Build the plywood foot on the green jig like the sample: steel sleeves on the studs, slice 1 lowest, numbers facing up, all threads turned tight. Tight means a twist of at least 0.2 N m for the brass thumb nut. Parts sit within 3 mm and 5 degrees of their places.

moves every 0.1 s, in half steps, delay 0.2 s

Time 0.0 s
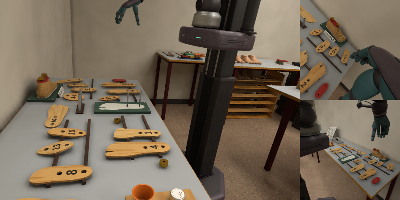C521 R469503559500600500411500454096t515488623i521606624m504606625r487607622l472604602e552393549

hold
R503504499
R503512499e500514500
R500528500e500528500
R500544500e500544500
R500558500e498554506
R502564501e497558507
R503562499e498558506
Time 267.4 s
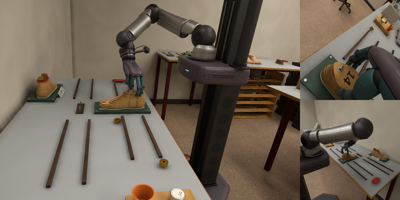C521 R489572467500600499548499412049t515514624i524579625m506579625r490542556l478542551e501489567

Rt500496500i500504500m500504500
Rt500495500i500507500m500507500r500499502l500499501
Rl501497503
Rm500503500r500499506l500499504
Rt500499500i500501500l500499503
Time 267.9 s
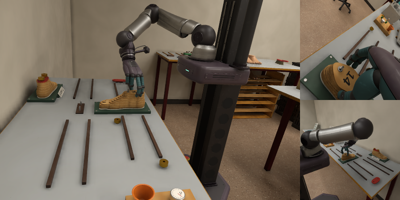C521 R489572467500600499548499412062t515508624i524585625m507586625r490541558l478541552e501489567

Rl500501504
Rr500500502l501499504
Rt500501500r500500502l501499504
Rr500500502
Rr500500502
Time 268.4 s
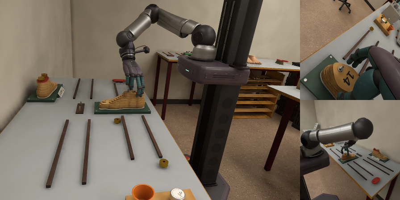C521 R489572467500600499548499412063t515508624i524586625m507586625r490541564l479539559e501489567

Rr500500502
R502496501
R502474501
R502448501
R502426501
R502418501
R503438499
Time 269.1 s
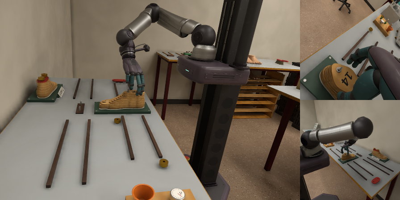C521 R489568467500600499547499412063t515508624i524586625m507586625r490540566l479539559e503485568

R502464501
R502486501
hold
hold
hold
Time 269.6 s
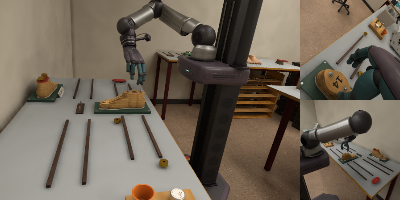C521 R489558468500600499547499412063t515508624i524586625m507586625r490540566l479539559e505481568

Rt500499500i499501500m500499500
Rt500495501i498506501m499489498
Rt500488500i495513500m498467479
Rt500483499i494516499m499461461
Rt500485498i493513497m501472455
Ri496507498
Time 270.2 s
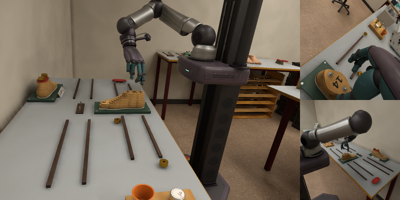C521 R489558468500600499548499412064t515497625i519599626m505555605r490540566l479539559e505481568

Rm501497487
Rm500499496
hold
hold
R492500531500502500500t500515501i499489501e518512524
R482500568500504500500t500516501
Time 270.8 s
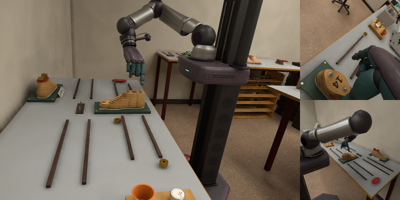C521 R489558468500600499548499412072t515488623i515605624m506543575r490540566l479539559e505481568

R470502611500506500500t500514499i500487501
R463504640500508500500t500509493i500487490
R458504657502510501500t501511486i501487486
R457504666502512501500t501510484i501489483e594518567
R456504668504514501500t500504491i500498492e588518556
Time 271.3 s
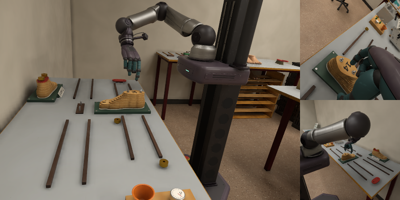C521 R483559488500600499544499410038t515509618i515582617m506543575r490540566l479539559e518484580

R454504667504514501500t500504494i501497496e582522549
R454504667504514501500t500502499i500499500m500500499e568514535
R454504667502514501500t500503498i500497499e559516530
R456506668502514501500t500503499i500497498r500500499e547516523
R456512668504514500500t500501499i500499499r500499500e534520518
